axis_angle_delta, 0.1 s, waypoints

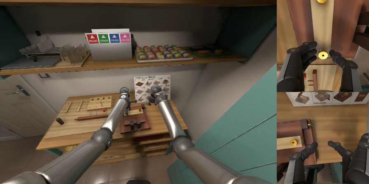R 700 -133 173, 30 -4 -95, 14 -99 8, 27, tips 0 -23 145, 23 101 130, 0 22 147, -23 101 131. L 663 102 114, -2 -1 -100, -100 -9 2, 34, tips 0 27 145, 23 -24 146, 0 -25 147, -23 -25 147. Base. Head 0 41. Camera 141 0 811, 75 0 -66, 0 -100 0

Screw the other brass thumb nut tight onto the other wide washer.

right position: 0.0 0.0 0.0; rotation: -0.87 -0.49 -0.09 0.3; gripper: 2.7; thumb: 0.0 0.0 0.0; index: 0.0 0.2 -0.2; middle: 0.0 0.0 0.0; ring: 0.0 0.2 -0.2
left position: 0.5 0.2 0.0; rotation: 0.02 0.01 1.00 40.1; gripper: 3.4; thumb: 0.0 0.1 0.0; index: 0.0 0.1 0.0; middle: 0.0 -0.1 0.0; ring: 0.0 0.1 0.0
base: 0.0 0.0 0.0
head: -0.3 0.1
